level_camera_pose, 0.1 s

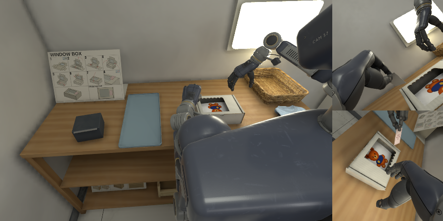R 378 465 722, 17 98 5, -99 17 -1, 76, tips 15 1 125, 21 92 126, 4 92 125, -12 93 121, -27 92 108. L 145 461 660, 30 56 77, -17 83 -53, 0, tips 15 -42 123, 17 -51 125, 6 -45 63, -10 -43 56, -22 -42 51. Base. Camera 1400, -1 65 76, 100 2 0
R594616430517598505401517499076t500500500i500500500m500500500r500500500l500500500 L536615415530556577483583447000t500500500i500500500m500500500r500500500l500500500 B500500500

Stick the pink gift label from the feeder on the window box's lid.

R594616430517598505401517499075i500500499m500499500l499502499 L543616415523554581489584447000t503487494i504521490r500501501
